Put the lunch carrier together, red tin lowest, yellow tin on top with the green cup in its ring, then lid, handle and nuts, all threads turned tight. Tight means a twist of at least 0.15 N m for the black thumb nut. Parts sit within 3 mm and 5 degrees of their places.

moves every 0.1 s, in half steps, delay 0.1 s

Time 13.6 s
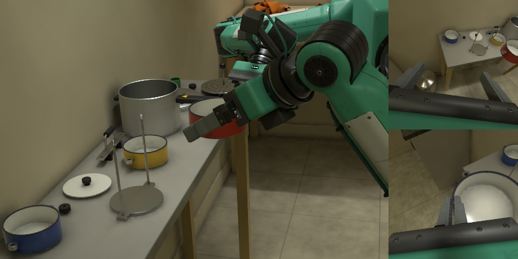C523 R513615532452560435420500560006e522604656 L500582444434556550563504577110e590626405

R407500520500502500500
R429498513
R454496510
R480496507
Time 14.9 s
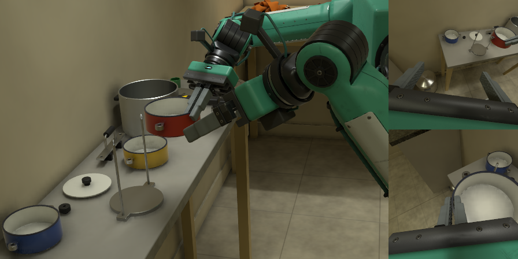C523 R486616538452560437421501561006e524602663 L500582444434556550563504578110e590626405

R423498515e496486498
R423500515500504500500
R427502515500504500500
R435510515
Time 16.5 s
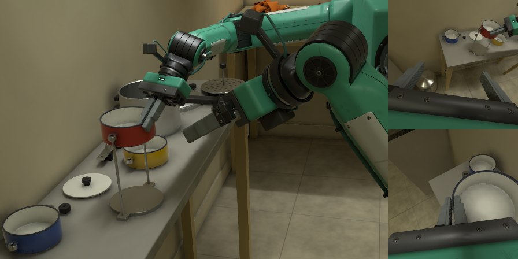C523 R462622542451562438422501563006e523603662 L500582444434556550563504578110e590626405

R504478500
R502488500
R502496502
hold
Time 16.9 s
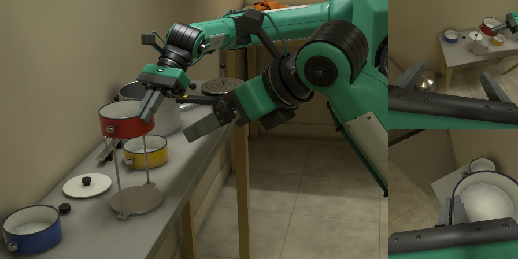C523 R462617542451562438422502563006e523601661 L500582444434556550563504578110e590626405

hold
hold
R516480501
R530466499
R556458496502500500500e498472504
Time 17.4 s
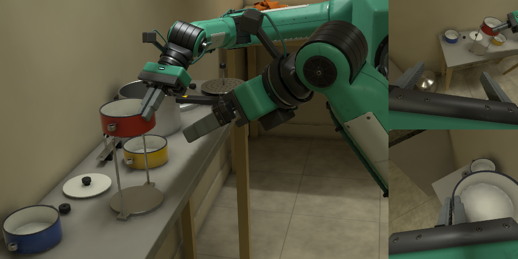C523 R465614542451561438422502563006e523599662 L500582444434556550563504578110e590626405

R578468493502500498500e500476506
R584496491e502496504
R576522493e506516508
R560530496500500500500
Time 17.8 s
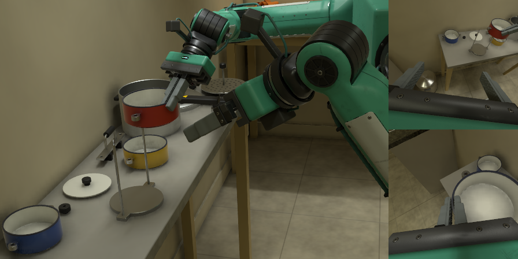C523 R479612540452563439422502563006e523597663 L500582444434556550563504578110e590626405

R542518498
R524510499
hold
R502498502500500500500
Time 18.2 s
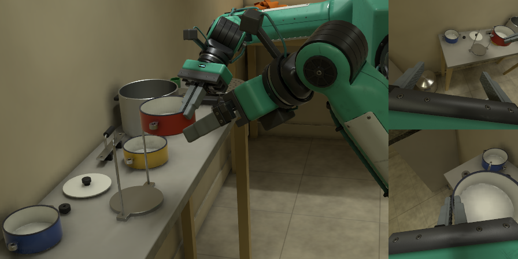C523 R486616539452563439423502563006e524600664 L500582444434556550563504578110e590626405

hold
R498498504
R482498505
R460496508
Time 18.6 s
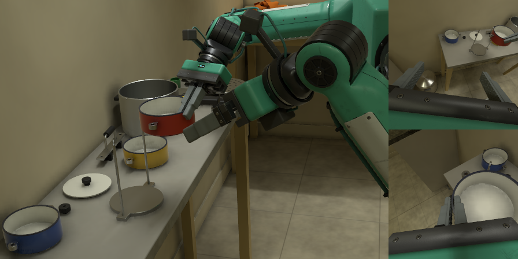C523 R484616540452563439423503563006e524600664 L500582444434556550563504578110e590626405

R437496511500498500500
R423498513500496502500
R419500515
R425504513502498502500e493492488
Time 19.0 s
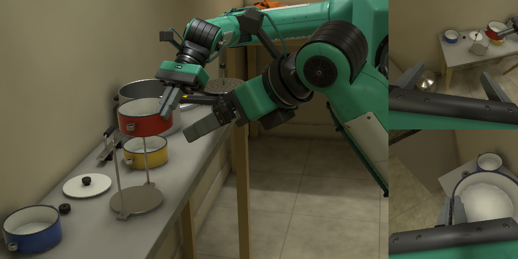C523 R471616541453563438421503562006e524600664 L500582444434556550563504578110e590626405

R454518510e496502492
R482532505e500514496
R500536502
R504526502
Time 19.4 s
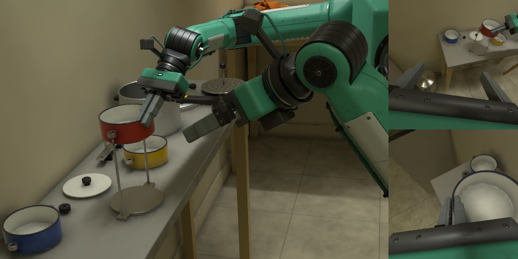C523 R462621543454563438421502561006e523601662 L500582444434556550563504578110e590626405

R504512502
hold
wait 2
R504498500
R504500500
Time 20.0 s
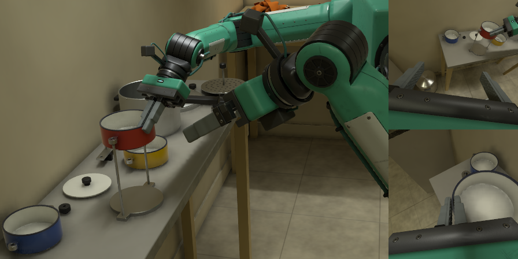C523 R462624543453563438421502561006e524603662 L500582444434556550563504578110e590626405

R504502500
R504506502
R504510502
R502506502
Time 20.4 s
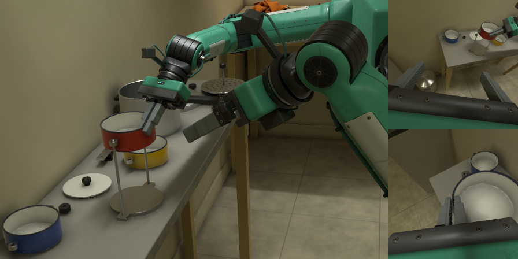C523 R462626542454563438421502561006e524603662 L500582444434556550563504578110e590626405

R502500502500500500500
hold
hold
R502516502
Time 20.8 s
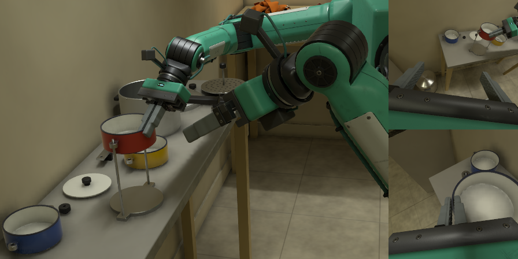C523 R462626542454563438421503561006e524604662 L500582444434556550563504578110e590626405

R502538502
R504560502
R504570502
R504580502
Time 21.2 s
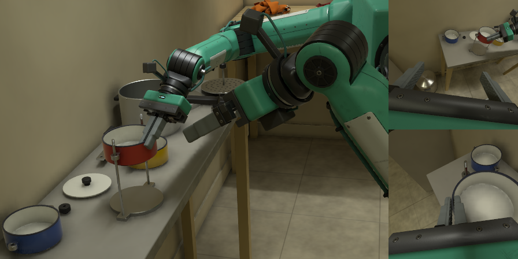C523 R462638542454563438421503561006e526611662 L500582444434556550563504578110e590626405

R504580502e510540494
R504580502e510536494
R504574500
R504564500
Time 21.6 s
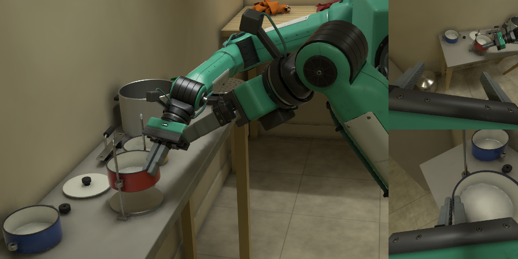C523 R462655542454563438421503561006e528620661 L500582444434556550563504578110e590626405

R502546502
R502530502
R502520502
R504508502
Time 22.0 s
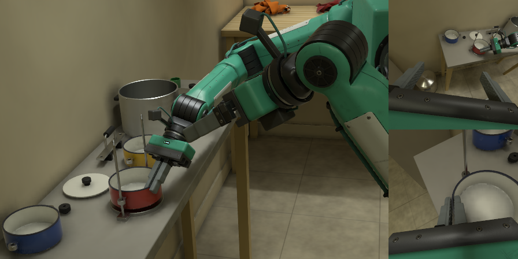C523 R462663542454563438421503561006e529624660 L500582444434556550563504578110e590626405

hold
hold
hold
R502500502500500500518
hold
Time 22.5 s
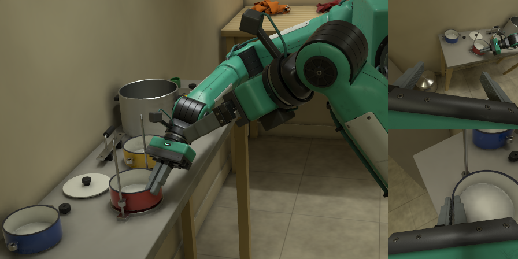C523 R462663542453563438421502561010e530625660 L500582444434556550563504578110e590626405

hold
hold
R504484504
R508464508
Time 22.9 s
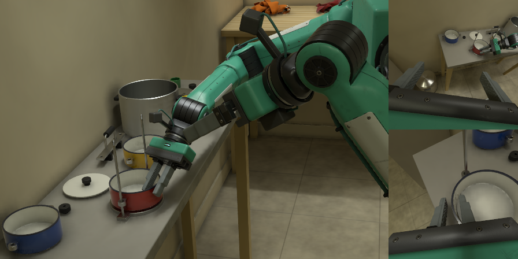C523 R462664542453563438421502561024e530625660 L500582444434556550563504578110e590626405

R515438517500502500504
R525416523500504500500e497460528
R533402529500508500507e499452534
R539398532500512500500
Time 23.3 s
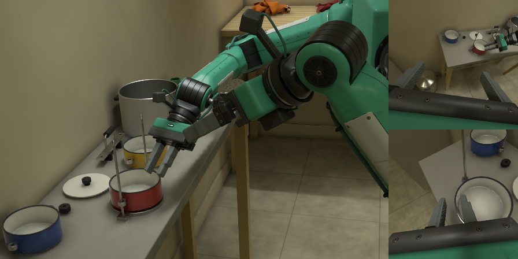C523 R467647547452563439423502564035e530617666 L500582444434556550563504577110e590626405

R543400536500514500506
R546402540500516500500
R546406550500516500505e509452534
R545414562502516500500
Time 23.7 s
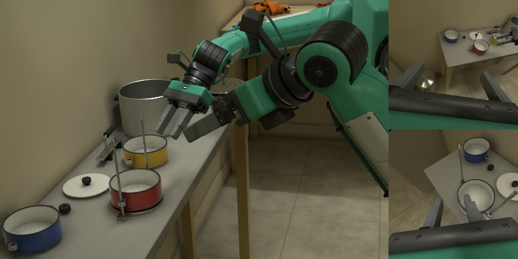C523 R475629554446563444430502571046e531611672 L500582444434556550563504578110e590626405

R543426576502518498503
R540442590500518498500
R538460602500518500500
R536476610500516500500e569480577
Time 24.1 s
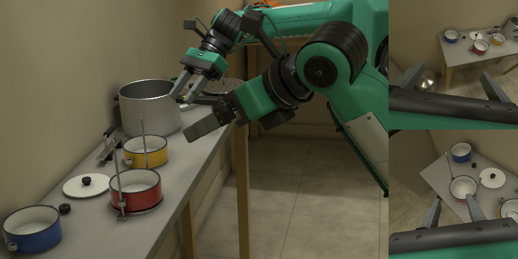C523 R484615573439563453440502580049e540602687 L500582444434556550563504577110e590626405

R531486613502516500500e579482579
R529494615502516500500e589486578
R529500615500514498500e599488574
R527500615500514498500e605486570
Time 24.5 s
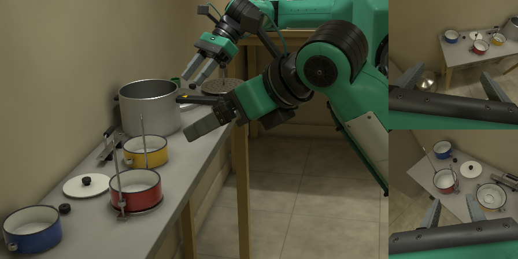C523 R489613593434564460449501586049e553599699 L500582444434556550563504577110e590626405

R527498615500516500500e610484563
R525498615502516500500e612482555
R519500617502516500500e614480547
R511500619502516500500
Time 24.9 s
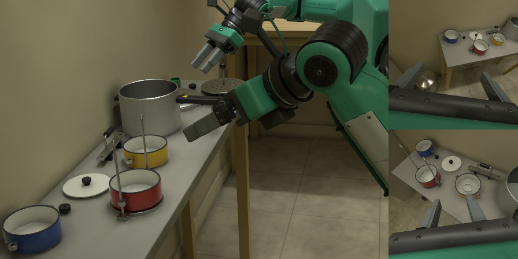C523 R494613618430564468458501591049e576596713 L500582444434556550563504577110e590626405

R493500614500516500500
R470500605500514500500
R458500588500510500500
R463500565502506500500
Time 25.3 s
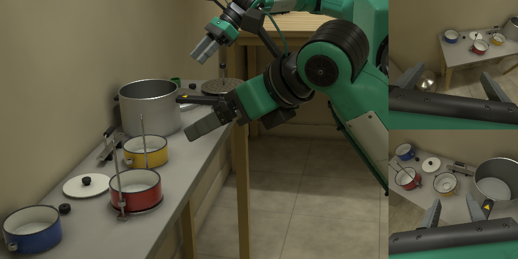C523 R490613642427564475469501595049e597592719 L500582444434556550563504578110e590626405

R476498539
R491498516
hold
hold
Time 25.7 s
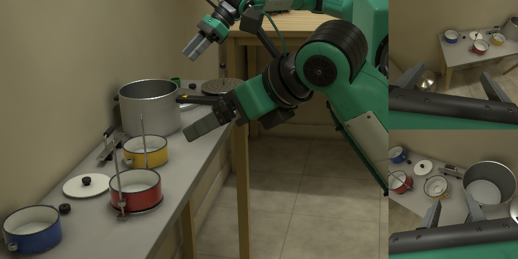C523 R486613647427564477470500595049e598592719 L500582444434556550563504578110e590626405

hold
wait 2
R502500498
hold
hold
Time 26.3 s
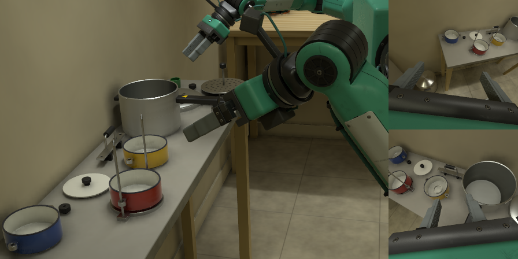C523 R486614647427564477470500595049e597592719 L500582444434556550563504578110e590626405

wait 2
L500500502
L494502502502500500500
L486506503506502500500e490506504
L480510505508502500500e486512505
R502498500 L474514507510502498500e482514507
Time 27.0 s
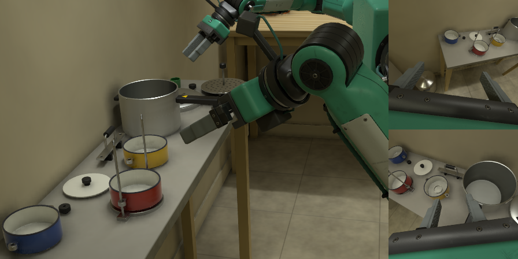C523 R486614647427564477470500595049e597592719 L498583445435555552564502577110e589627406

L468518511512504498500e482512507
L461520512512504498500e478514509
L455524516514504499500e474516511
L447528522516504499500e469518515
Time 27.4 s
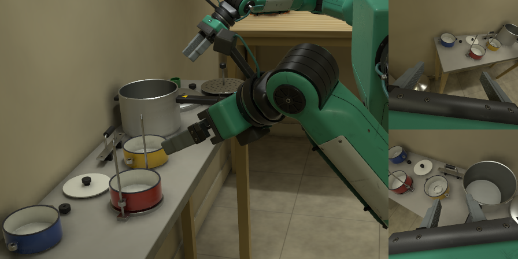C523 R486614647427564477470500595049e597592719 L491587447437552557565496576110e586629407

L441532528516504499500e465520517
L437536533516504499500e461520518
L434540539516506497500e457518518
L430542547516506497500e453518522
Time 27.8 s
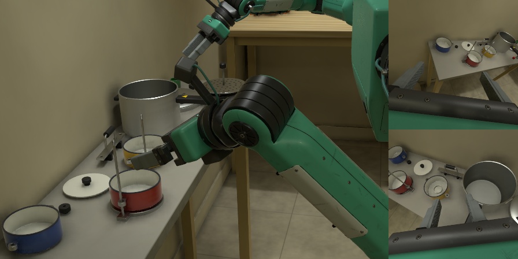C523 R486614647427564477470500595049e597592719 L477595453440545566568485572110e576634411

L428546555516506497500e449516524
L425548563514506497500e447514526
L423552571512506494500e443512528
L425552577510506494500e441506528
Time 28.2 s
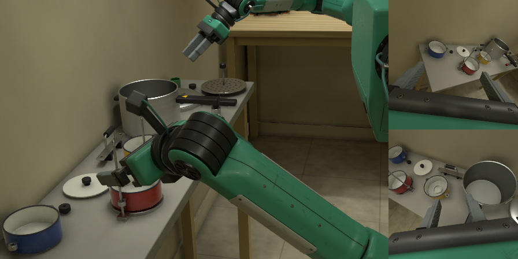C523 R486614647427564477470500595049e597592719 L463604463445540573571476567110e568636415

L426554585508506496500e439504530
L430554589504506496500e437500531
L432554593502506496500e435496533
L438554596500506498500e437490531
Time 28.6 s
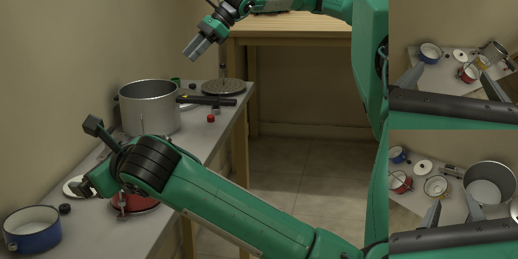C523 R486614647427564477470500595049e597592719 L447616481450538578573470562110e556637421

L442556596496504498500e437486531
L446556594494504498500e437482533
L450552588492504500500e439478533
L457552582490504502500e441474534
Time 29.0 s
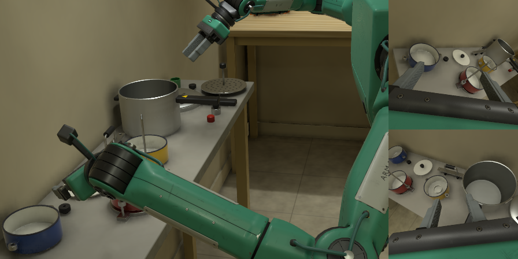C523 R486614647427564477470500595049e598592719 L432630503455541579575469559110e540633429

L461550574486504503500e445472532
L465548567486504503500e447468530
L466544557484502503500e453468528
L468540547484500505500e455468528
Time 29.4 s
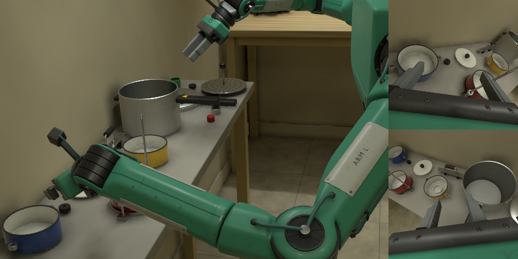C523 R486614647427564477470500595049e598592719 L425639516456547577577476559110e531628434

L472536537484500507500e459468526
L475532529484502507500e463468524
L477526523486502507500e467468523
L477522515486500505500e471470521
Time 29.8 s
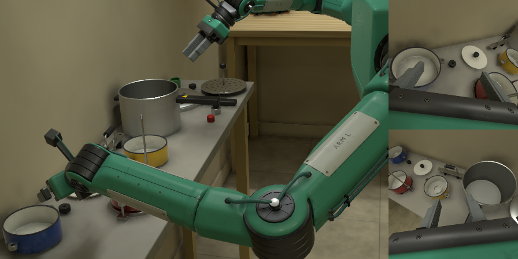C523 R486614647427564477470500595049e598592719 L418647525455554571578486560110e523622439

L480518507486500505500e475474519
L484514505488500506500e479480517
L486512503490500506500e483480513
L490506502492500506500e486484511
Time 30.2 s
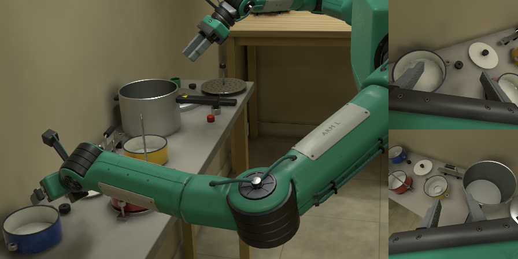C523 R486614647427564477470500595049e598592719 L413652527453559566579495561110e518616442

L494504500e490490510
L496502498498500502500
L500500498
hold
